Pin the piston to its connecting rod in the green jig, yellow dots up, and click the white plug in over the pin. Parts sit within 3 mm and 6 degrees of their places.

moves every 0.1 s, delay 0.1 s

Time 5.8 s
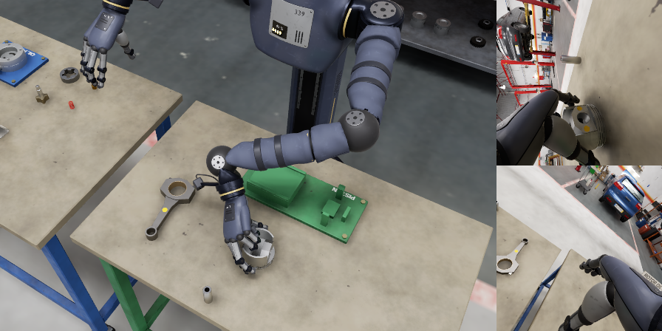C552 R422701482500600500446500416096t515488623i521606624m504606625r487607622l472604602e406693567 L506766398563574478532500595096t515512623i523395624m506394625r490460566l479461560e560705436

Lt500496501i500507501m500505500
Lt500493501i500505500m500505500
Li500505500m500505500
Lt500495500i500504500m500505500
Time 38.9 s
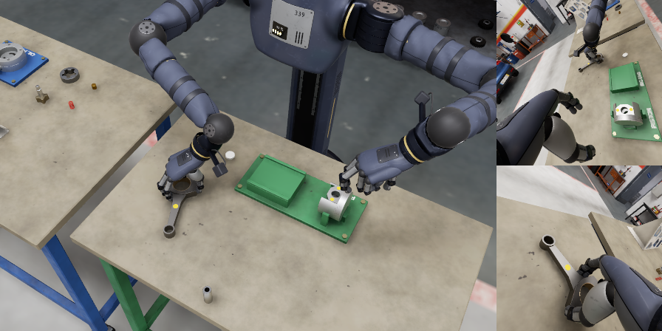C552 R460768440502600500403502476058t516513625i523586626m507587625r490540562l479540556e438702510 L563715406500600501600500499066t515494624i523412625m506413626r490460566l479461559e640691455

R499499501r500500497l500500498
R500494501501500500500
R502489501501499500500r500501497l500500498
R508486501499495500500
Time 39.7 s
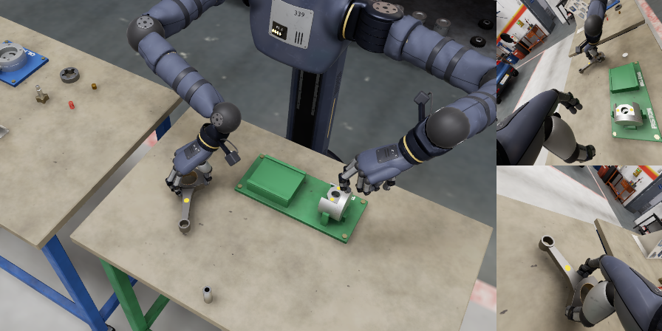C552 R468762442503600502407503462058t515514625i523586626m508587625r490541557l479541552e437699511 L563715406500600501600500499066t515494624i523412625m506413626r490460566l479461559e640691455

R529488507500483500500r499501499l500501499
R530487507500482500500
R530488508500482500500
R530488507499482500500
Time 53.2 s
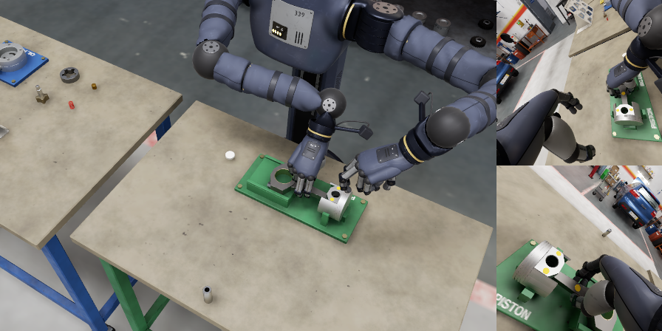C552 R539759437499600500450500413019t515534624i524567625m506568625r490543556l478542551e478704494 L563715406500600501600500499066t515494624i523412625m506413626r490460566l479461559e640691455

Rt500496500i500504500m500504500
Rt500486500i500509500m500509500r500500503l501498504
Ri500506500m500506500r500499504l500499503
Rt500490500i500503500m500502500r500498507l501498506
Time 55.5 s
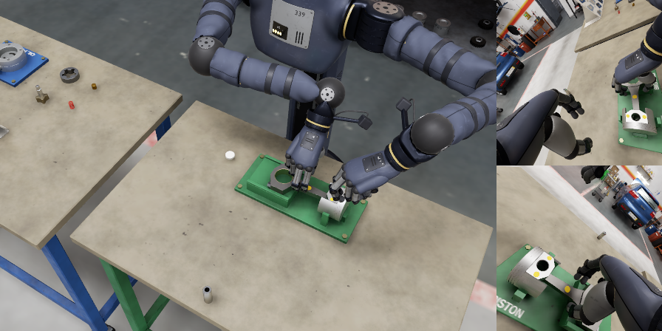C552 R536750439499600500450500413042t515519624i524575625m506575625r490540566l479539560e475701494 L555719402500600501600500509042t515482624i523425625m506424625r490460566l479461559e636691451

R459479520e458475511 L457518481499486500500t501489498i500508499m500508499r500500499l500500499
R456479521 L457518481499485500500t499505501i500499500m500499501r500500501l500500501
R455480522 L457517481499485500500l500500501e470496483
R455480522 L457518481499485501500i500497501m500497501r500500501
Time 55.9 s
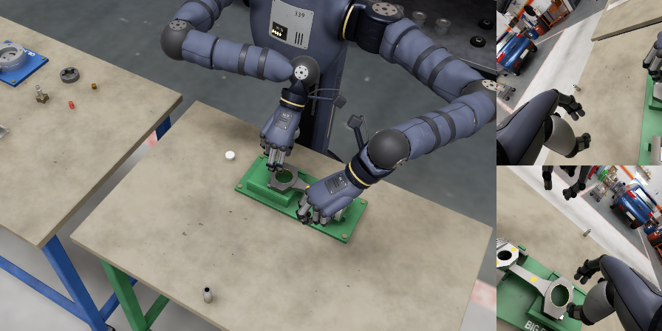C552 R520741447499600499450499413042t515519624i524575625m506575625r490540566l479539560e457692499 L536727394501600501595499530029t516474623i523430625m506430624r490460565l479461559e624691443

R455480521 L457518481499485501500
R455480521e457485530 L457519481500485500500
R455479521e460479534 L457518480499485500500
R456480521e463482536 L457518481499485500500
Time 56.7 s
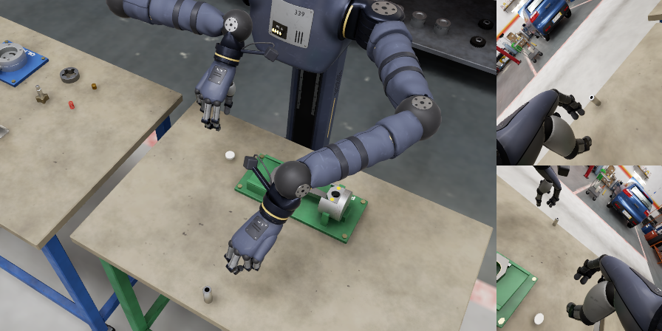C552 R483724465499600500450499413042t515519624i524575625m506575625r490540566l479539560e424681526 L498743377500600501573499569038t515480624i523427626m506427625r490460566l479461560e586693432

R494497503 L464516483499487500500
L471513486499489500500
L480509490499492500500
L488505494499495500500
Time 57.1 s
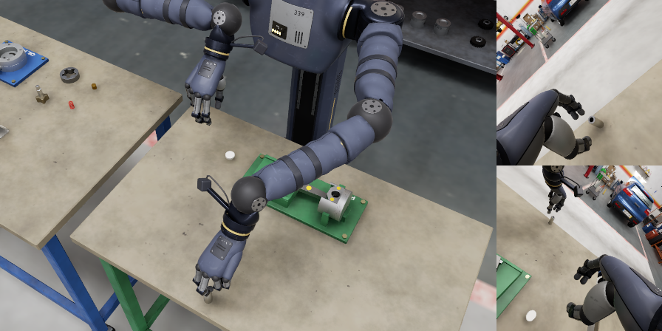C552 R479722467501600499450500413042t515519624i524575625m506575625r490540566l479539560e421681530 L482750370500600501558499581038t515480624i523427626m506427625r490460566l479461560e563696435

L495502497
hold
hold
hold
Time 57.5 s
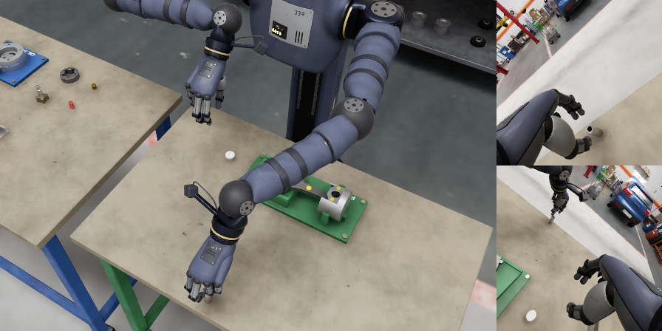C552 R479722467500600500450500413042t515519624i524575625m506575625r490540566l479539560e421681530 L478751369500600501554499584038t515480624i523427626m506427625r490460566l479461560e556698436

L500504500
L500510500499500501500
L500515499
L501516499
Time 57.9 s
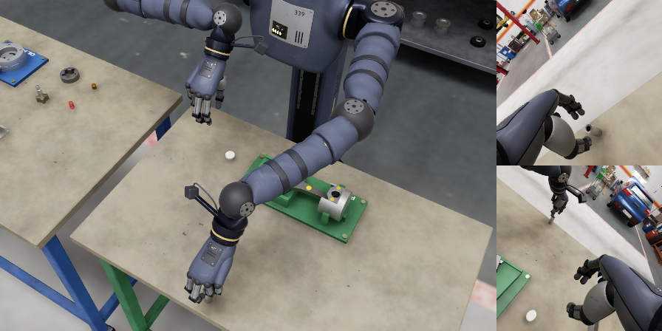C552 R479722467500600500450500413042t515519624i524575625m506575625r490540566l479539560e421681530 L478754369500600500554500584038t515480624i523427626m506427625r490460566l479461560e557699436

L500514500
L500510500
L500505500
hold
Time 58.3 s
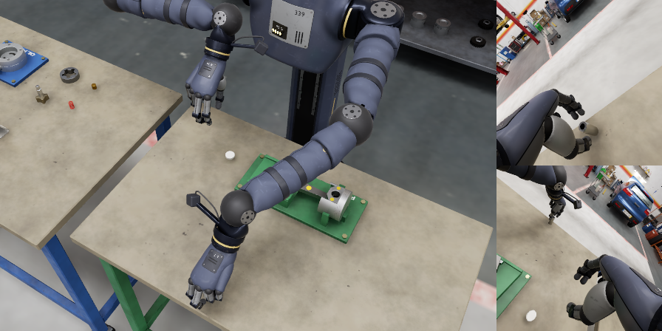C552 R479722467500600500450500413042t515519624i524575625m506575625r490540566l479539560e421681530 L478760368499600500554501584038t515480624i523427626m506427625r490460566l479461560e556702437

hold
Lt500495500i500505500m500504500
Lt500494500i500506500m500505500
Li500506500m500505500
Lt500496500i500506500m500505500
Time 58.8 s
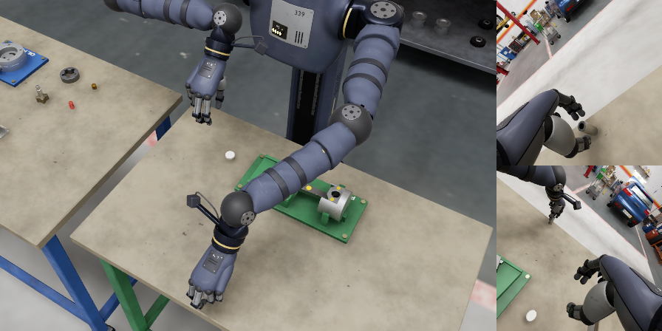C552 R479722467500600500450500413042t515519624i524575625m506575625r490540566l479539560e421681530 L478760368499600500554501584031t515476624i523430626m506430625r490460566l479461560e556702437

Lt500496500i500506500m500505500
Lt500496500i500506500m500505500
Lt500496500i500506500m500505500
Lt500496500i500506500m500505500
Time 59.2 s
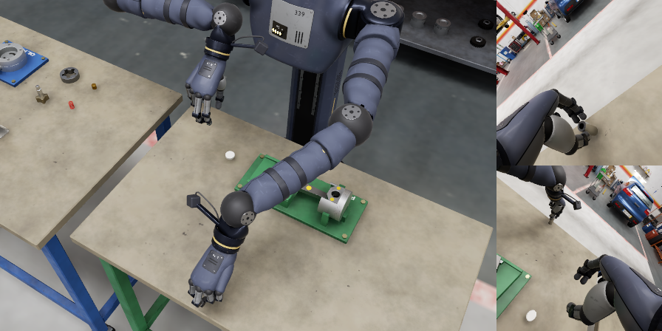C552 R479722467500600500450500413042t515519624i524575625m506575625r490540566l479539560e421681530 L478760368499600500554501584019t515471624i524438626m506436625r490460566l479461560e556702437

Lt500501500i500507500m500506500
Li500501499m500506500
Lt500498500i500504499m500501500
Lt501490498i499504498m500501498r500500499l500500499
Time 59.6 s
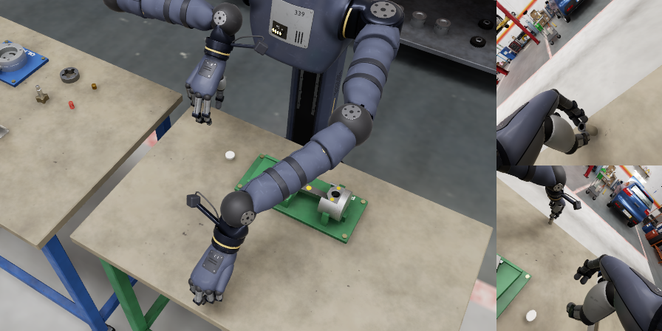C552 R479722467500600500450500413042t515519624i524575625m506575625r490540566l479539560e421681530 L478760368499600500554501584015t515472625i524443626m506442626r490460566l479461560e556702437

Lt501486497i499506499m500502498r500500497l500500497
Li499506498l501500497
Lm499505498r500500497
Li498507498r500500497l501499498
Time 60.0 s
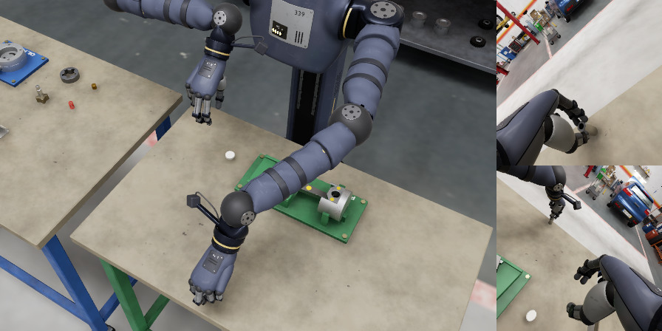C552 R479722467500600500450500413042t515519624i524575625m506575625r490540566l479539560e421681530 L478760368499600500554501584013t514469625i524443626m507441625r490460564l479461557e556702437

Lt502489497l501500498
Lm500505498r500500497l500500498
Lt503488497r500500497l500500498
L501499500i499507497l500500498
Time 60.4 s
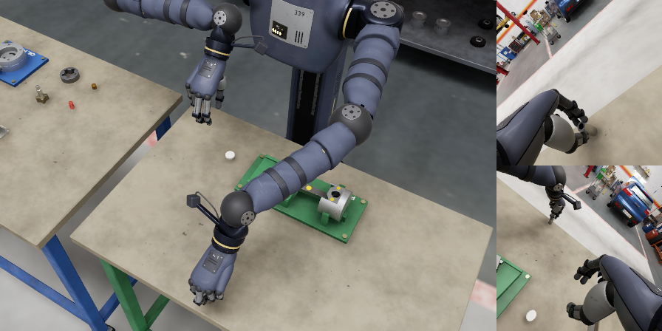C552 R479722467500600500450500413042t515519624i524575625m506575625r490540566l479539560e421681530 L478760368499600500554501584012t514469625i524443626m506441625r490460560l479461554e556702437

L502494502r500499497l500499498e503492497
L505488504t502487496l500499498
L514484511500501500500t502486496i498508497m500505498
L525485520500503500500r499499499l500499499
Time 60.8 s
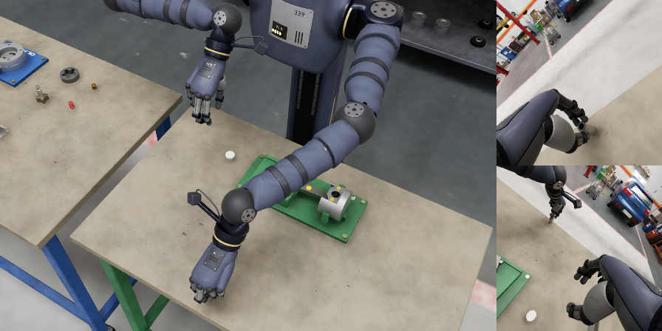C552 R479722467500600500450500413042t515519624i524575625m506575625r490540566l479539560e421681530 L479758369499600499554501584012t515469625i525443626m506441625r491459557l479460552e559700436

L535486527500504500500t502486496m500506497
L540486531501504500500r499499499
L541485533501504500500r500498499e556487500
L540484533501504500500e552487504
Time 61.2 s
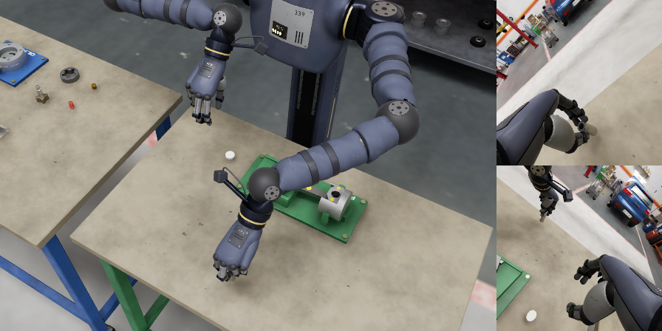C552 R479722467500600500450500413042t515519624i524575625m506575625r490540566l479539560e421681530 L493752380499600499558501581012t515469624i524443626m507441625r490458556l478459551e582694432

L540485533501504499500e550489508
L541485533501504499500
L541485533501504500500
L541485532501504500500
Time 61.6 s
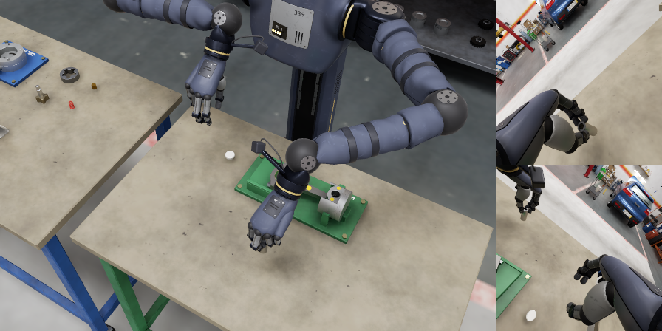C552 R479722467500600500450500413042t515519624i524575625m506575625r490540566l479539560e421681530 L512745394500600499563501578012t515469624i524443626m507441625r490457556l478459551e605690435

L541485532501504499500
L540485533501505499500
L540484532501505500500
L540485532501504500500
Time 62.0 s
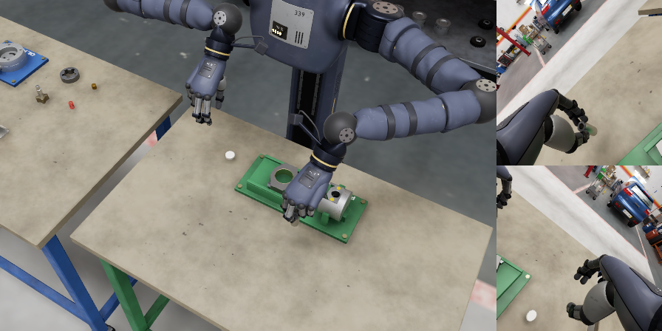C552 R479722467500600500450500413042t515519624i524575625m506575625r490540566l479539560e421681530 L530739408500600499568501573012t515469624i524443626m507441625r490457556l478459551e626690444

L540485532500504499500
L538486530500504499500
L531494525501503499500
L524502519501503499500
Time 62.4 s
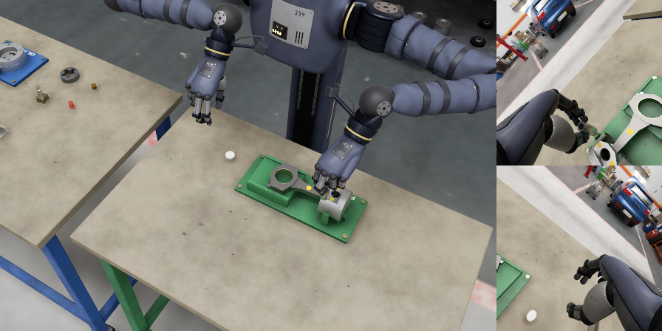C552 R479722467500600500450500413042t515519624i524575625m506575625r490540566l479539560e421681530 L547733422499600499572501569012t515469624i524443626m507441625r490457556l478459551e644692458

L513508510
L505510503
L501507501
hold
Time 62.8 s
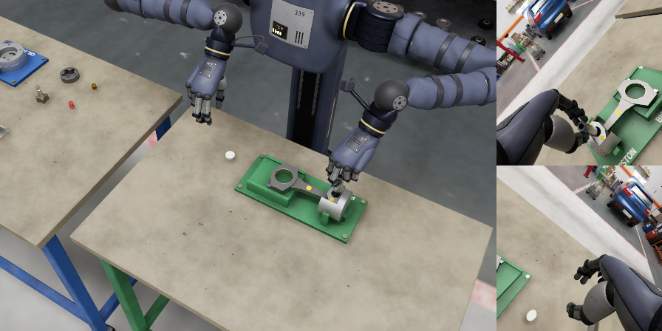C552 R479722467500600500450500413042t515519624i524575625m506575625r490540566l479539560e421681530 L554735427500600499574500568012t515469624i524443626m507441625r490457556l478459551e650694465

L500500500
hold
hold
L499503499501500501500
L498506498501500502500
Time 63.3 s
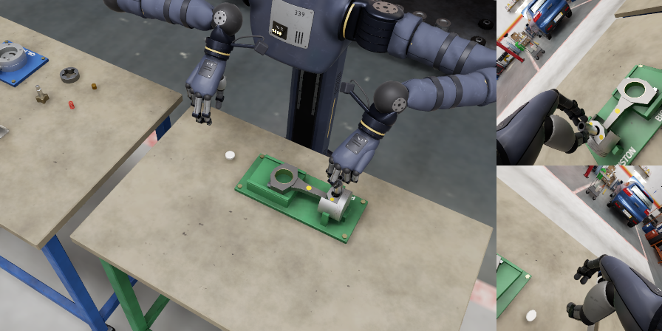C552 R479722467500600500450500413042t515519624i524575625m506575625r490540566l479539560e421681530 L554736427500600500574500568012t515469624i524443626m507441625r490457556l478459551e650695465

L499508499
L500509500
L500509500
L500509500
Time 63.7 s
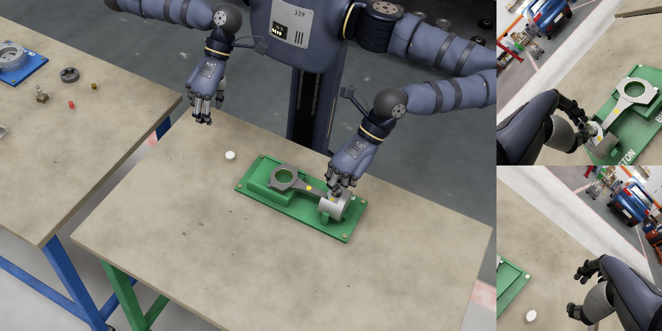C552 R479722467500600500450500413042t515519624i524575625m506575625r490540566l479539560e421681530 L554740427499600501574500568012t515469624i524443626m507441625r490457556l478459551e650695466

L500509500
L500509501
L500509501
L500509500
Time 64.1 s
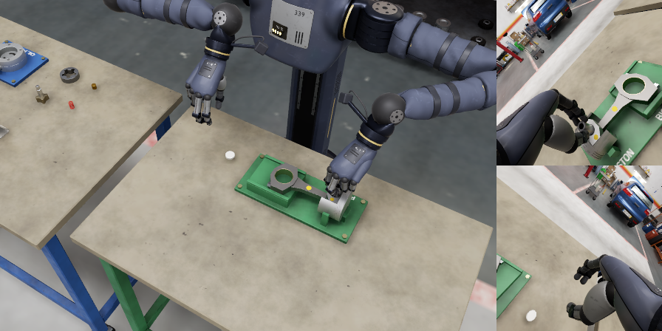C552 R479722467500600500450500413042t515519624i524575625m506575625r490540566l479539560e421681530 L554744427499600501574501567012t515469624i524443626m507441625r490457556l478459551e650695466

L500508500
L500506500
L500503500
Lt503485496m499505498
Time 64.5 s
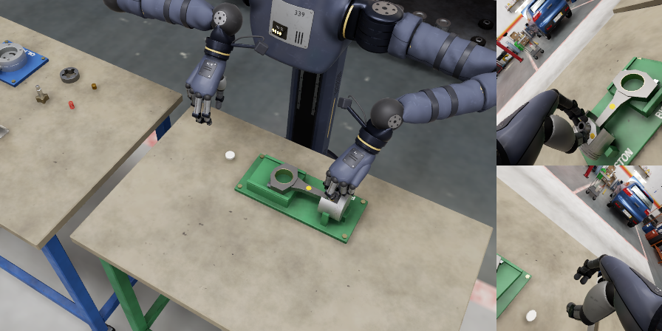C552 R479722467500600500450500413042t515519624i524575625m506575625r490540566l479539560e421681530 L554748427499600501574501567012t515469624i524443626m507441625r490457556l478459551e650695466

hold
hold
Lt501493498i499504499m500503499
Lt500501500i500501500m501500500
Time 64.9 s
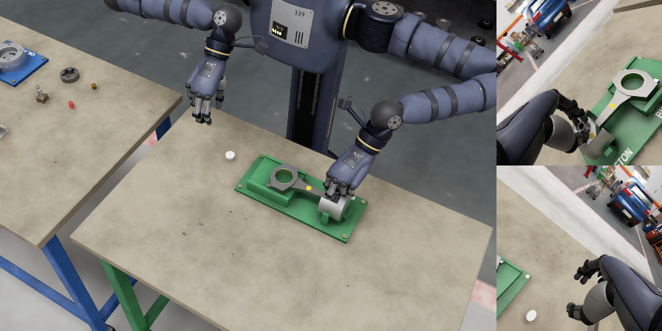C552 R479722467500600500450500413042t515519624i524575625m506575625r490540566l479539560e421681530 L554748427499600501574501568012t515469625i524443626m506441625r490457556l478459551e650696466

Lt500502500i500499500m501499500
Lt500503500i500497500m500497500
Lt500503500i500496500m500496500
Lt500507500i500489500m500492500r500501502l500501502
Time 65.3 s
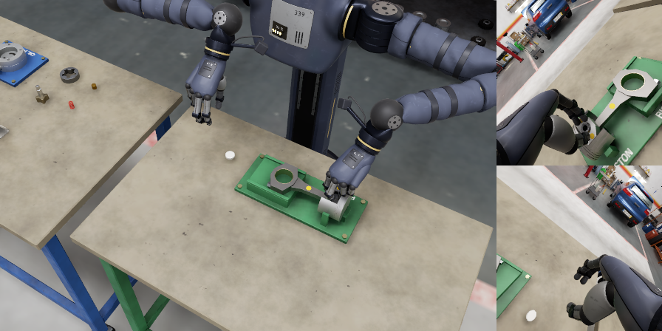C552 R479722467500600500450500413042t515519624i524575625m506575625r490540566l479539560e421681530 L554748427499600501574501568018t515472625i525440626m506438625r490457556l478459551e650696466

Lt500505500i499489499m500491500r500504504l501503503
Li499492499r500501505l500502505
Lr500501503l500501503
Lr500499504l500500502
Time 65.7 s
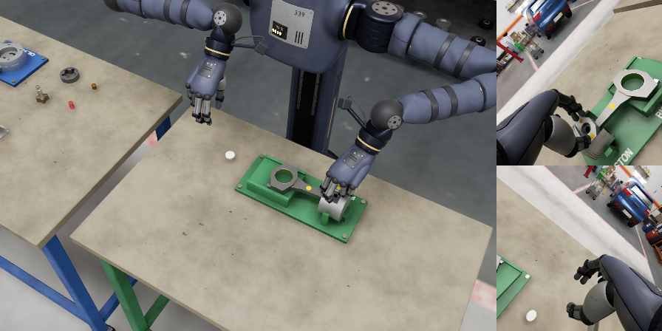C552 R479722467500600500450500413042t515519624i524575625m506575625r490540566l479539560e421681530 L554748427499600501574501567032t515477625i524430625m506430625r490459560l478461555e650696466

Ll501500502
Lt500499500r500499503
Lr500500502l501500502
Ll500500502
Lr500501501
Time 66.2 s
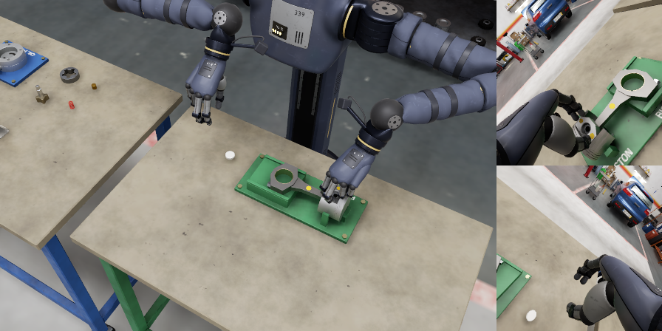C552 R479722467500600500450500413042t515519624i524575625m506575625r490540566l479539560e421681530 L554748427499600501574501568032t515477625i524429625m506429625r490459565l479461558e650696466

R497499501 L499497501r500501501
R492498504 L499491501
R485496508 L493488505500503500500t500505500i500495500m500495500
R477493512 L483489512500508500500r500500501
R468491515 L473495519500512500500
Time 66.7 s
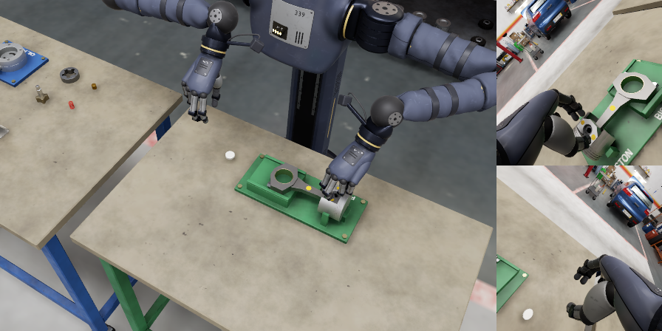C552 R476721469500600500450500413042t515519624i524575625m506575625r490540566l479539560e419681533 L553745428499600501575501566034t515477625i524428625m506428625r490460566l479461559e649695465

R462491518 L465502524499516500500i500499500
R459490520 L462505527499518500500
R458489520 L461506527500518500500
R463490518 L461507527500518500500
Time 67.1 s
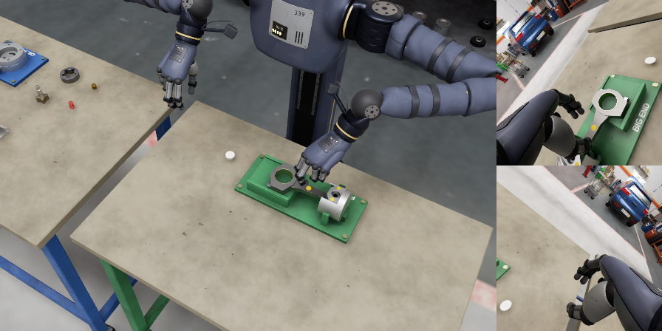C552 R460717476500600499450500413042t515519624i524575625m506575625r490540566l479539560e411682551 L539745438499600500588501547042t515481625i524424625m506425626r490460566l479461559e641695455

R468492515 L462507527500517500500
R476494511501500501500 L462507527500517500500
R484495507 L461506527500518500500
R491497504e500500506 L461507527500518500500e454482478
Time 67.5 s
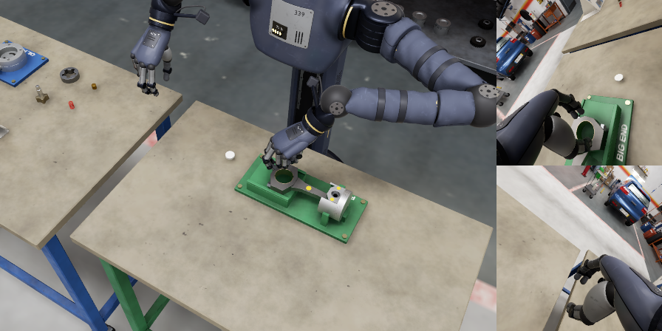C552 R445713484500600500450500413042t515519624i524575625m506575625r490540566l479539560e407684567 L519748452500600500598500518042t515481625i524424625m506424626r490460566l479461559e620696440

Re500499504 L462509527500518500500e451481480
L462512527500518500500e452497484
L462517527500517501500e452506487
L465518524500516501500
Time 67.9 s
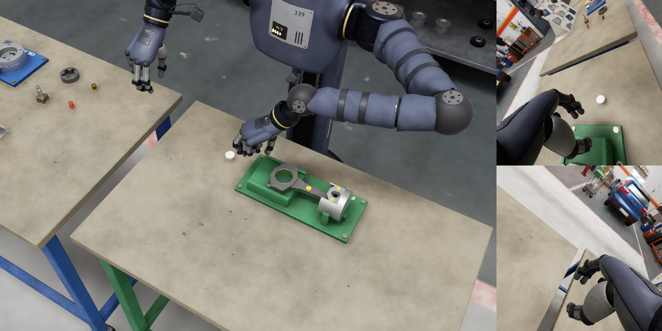C552 R443713485500600500450500413042t515519624i524575625m506575625r490540566l479539560e407684568 L504752463501600500600499493042t515481625i524424625m506424626r490460566l479461559e603691434

L471518520500514500500
L478515516500510500500
L485509511500507501500
L493505506
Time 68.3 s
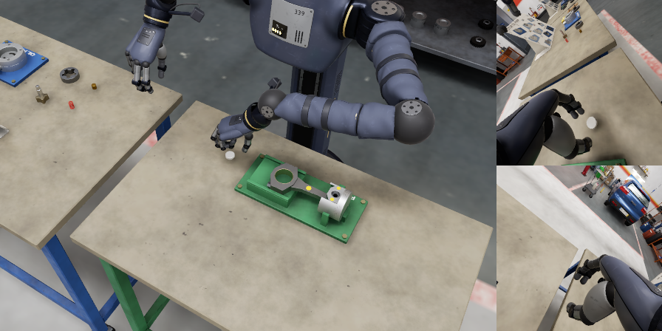C552 R443713484500600500450500413042t515519624i524575625m506575625r490540566l479539560e407683568 L491760472501600500596499473042t515481625i524424625m506424626r490460566l479461559e585695432

L498502502500501501500
hold
hold
hold
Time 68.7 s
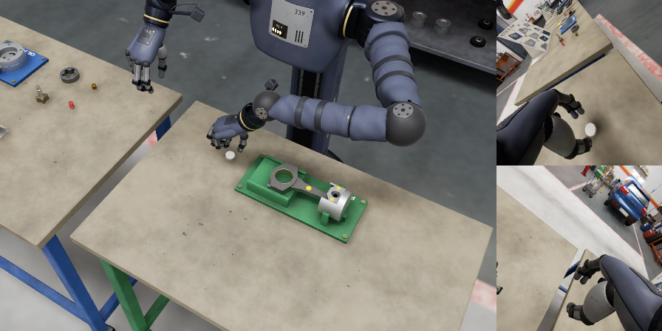C552 R443713484500600500450500413042t515519624i524575625m506575625r490540566l479539560e407683568 L489761473500600500595500469042t515481625i524424625m506424626r490460566l479461559e582696432

L500504500
L500510500
L500514500
L500516499
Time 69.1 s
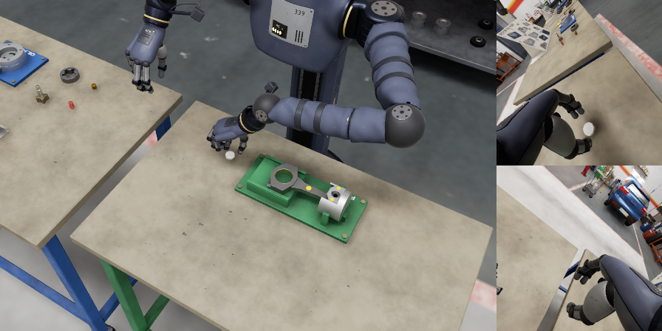C552 R443713484500600500450500413042t515519624i524575625m506575625r490540566l479539560e407683568 L489764473500600500595500469042t515481625i524424625m506424626r490460566l479461559e582698432

L500514499
L501511500
hold
hold
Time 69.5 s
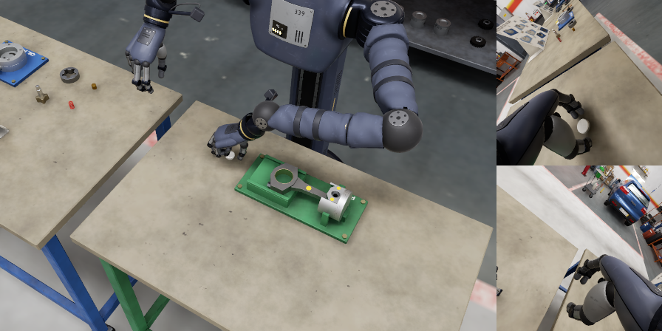C552 R443713484500600500450500413042t515519624i524575625m506575625r490540566l479539560e407683568 L489770473500600500595500469042t515481625i524424625m506424626r490460566l479461559e582701432

L500500500
Lt500494500i500505500m500505500
hold
Lt500494500i500505500m500505500
Lt500495500i500505500m500506500
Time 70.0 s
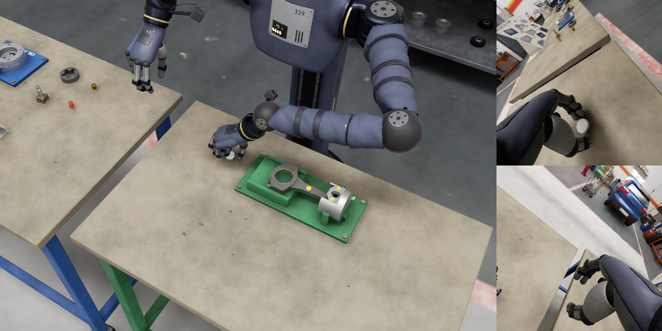C552 R443713484500600500450500413042t515519624i524575625m506575625r490540566l479539560e407683568 L489770473500600500595500470032t515476625i524429625m506429626r490460566l479461559e582702432

Lt500495500i500505500m500506500
Lt500495500i500505500m500506500
Lt500495500i500505500m500506500
Lt500500499i500505500m500501500
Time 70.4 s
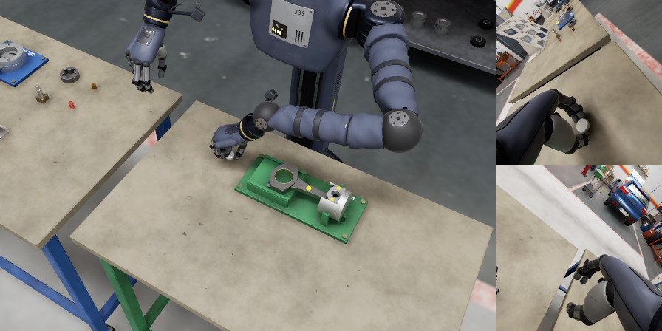C552 R443713484500600500450500413042t515519624i524575625m506575625r490540566l479539560e407683568 L489770473500600500595500470021t515472625i524435626m506435626r490460566l479461559e582702432

Lt501496499i500501500m500502499r500500499
Lt501489497i499502499m500504498r500500497l500499498
Lt502483496i499504498m499507497l501500497
Lt501485496i499506498r500500497l501499497
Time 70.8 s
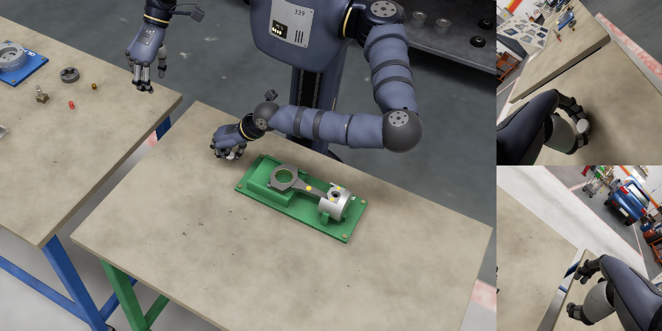C552 R443713484500600500450500413042t515519624i524575625m506575625r490540566l479539560e407683568 L489770473500600500595500469020t515471624i524435626m507436626r490460564l478461558e582702432

Lt501486496i499508498m500508497r500500497l501499498
Lm500508497r500500497l501500498
Lr500500497l500500498
hold
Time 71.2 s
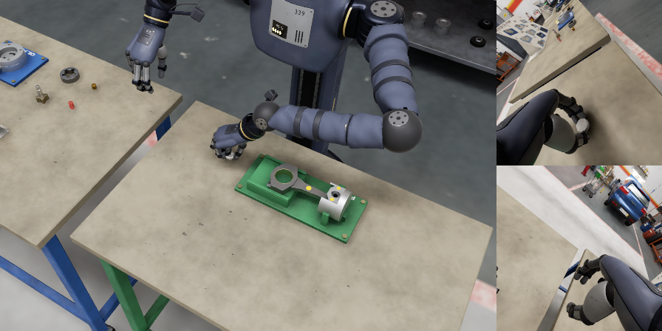C552 R443713484500600500450500413042t515519624i524575625m506575625r490540566l479539560e407683568 L489770473500600500595500470019t515470624i524435625m506436625r490460561l479460555e582702432

Lr500500497l500500498
L501496500
L502490499r500499498l500499498
L507483495500497499500e508486499
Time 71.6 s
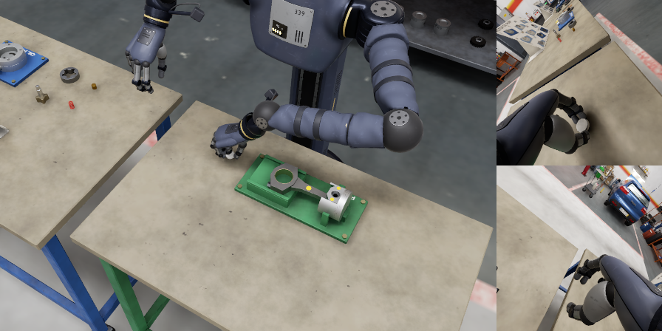C552 R443713484500600500450500413042t515519624i524575625m506575625r490540566l479539560e407683568 L489768473500600500595500469019t515470624i524435625m506436625r491460558l479460553e582701432

L517477488500492499500
L526473482500488500500r499499499l500499499
L532471478500485500500
L536473476500483500500
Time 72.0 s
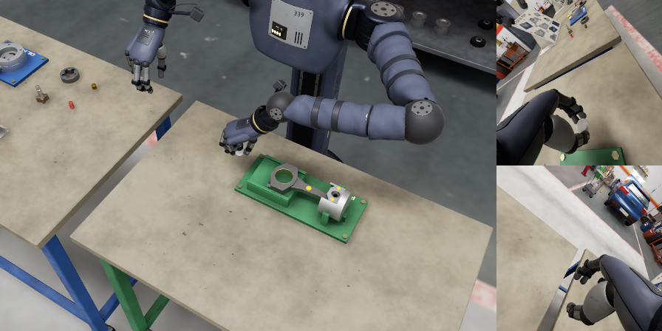C552 R443713484500600500450500413042t515519624i524575625m506575625r490540566l479539560e407684568 L499756465500600500599500486019t515470624i524435625m506436625r490458557l478458551e597694433

L539477474500483500500r500499499
L539483473500482499500e548491517
L539489472500482499500e546494519
L540492472500482499500
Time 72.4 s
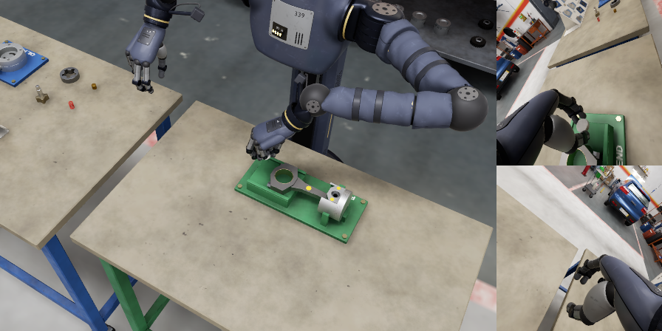C552 R443713484500600500450500413042t515519624i524575625m506575625r490540566l479539560e407684568 L514749455500600500599500511019t515470624i524435625m506436625r490458556l478458551e614691438

L541494472500481499500
L540494473500482500500
L539492472500482500500
L539492472500482499500
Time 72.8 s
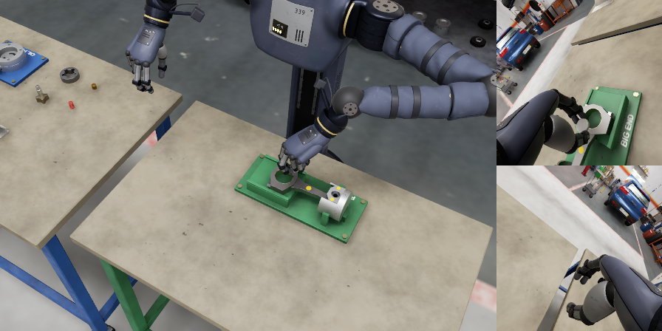C552 R443713484500600500450500413042t515519624i524575625m506575625r490540566l479539560e407683569 L532745442499600500592501538019t515470624i524435625m506436625r490457556l478458551e634692449

L540493472500482499500
L537494474500483499500
L532495478500485500500e517508521
L523501484499489500500
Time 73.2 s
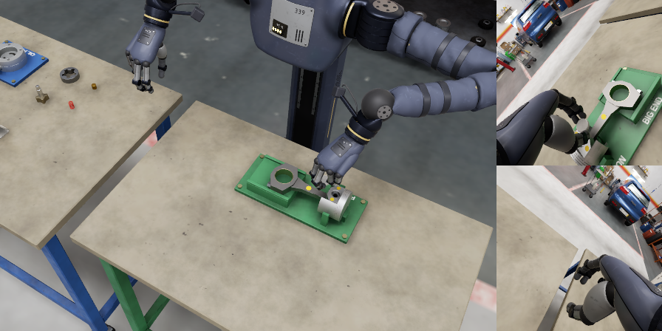C552 R443713484500600500450500413042t515519624i524575625m506575625r490540566l479539560e407683569 L549743430500600500579500561019t515470624i524435625m506436625r490457556l478458551e646693461

L511507492499495499500
L503508497500498499500
hold
L500501500
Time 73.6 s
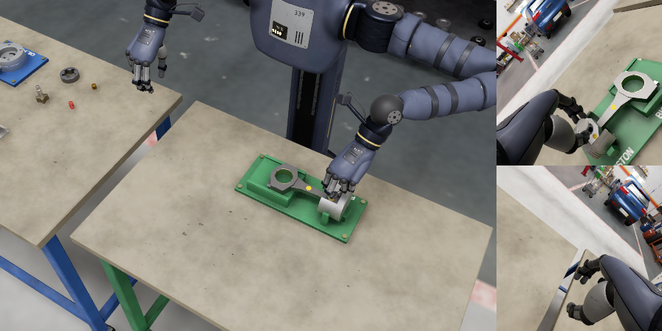C552 R443713484500600500450500413042t515519624i524575625m506575625r490540566l479539560e407683568 L554745427500600500574500568019t515470624i524435625m506436625r490457556l478458551e650695465

hold
Lt500486496m500507497
L501501500
L501504501
L501505501499500500500
